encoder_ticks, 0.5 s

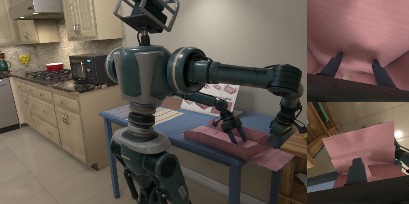R joints 76 82 -106 96 98 -57 -77, 368 -440 857, 1 21 -98, -100 7 0, 0. L joints 58 -17 -94 52 77 -46 -28, 386 -265 818, -4 -54 -84, 100 -6 0, 70. Torso joints 455. Base. Camera -672 -778 1374, 65 70 -28, 72 -69 -7
2914,2980,841,3136,3164,1395,1169,0,2703,1855,982,2636,2922,1525,1727,70,455,0,0,2048

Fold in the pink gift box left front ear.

2930,2993,854,3175,3139,1366,1207,15,2711,1868,982,2665,2916,1510,1745,70,454,0,0,2048
